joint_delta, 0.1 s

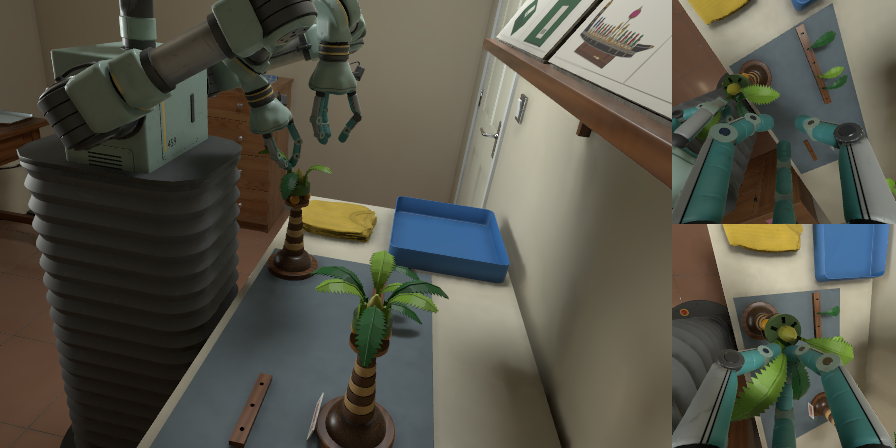R joints 123 -4 -97 130 -119 82 -31, 312 101 294, 37 19 -91, 78 -59 20, 2, tips 0 -12 146, 6 5 146, -6 4 146. L joints 111 20 -81 106 -114 126 47, 414 49 387, 5 3 -100, 100 5 6, 30, tips 0 23 147, 20 -11 147, -20 -12 147. Torso joints 430. Base. Camera 571 -909 648, -12 89 -43, 98 18 10

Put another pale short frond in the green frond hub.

R500502498501496498497498t499502499i494497497m504500498 L500500500500500500500501t500500500i500500500m500500500 B500500500
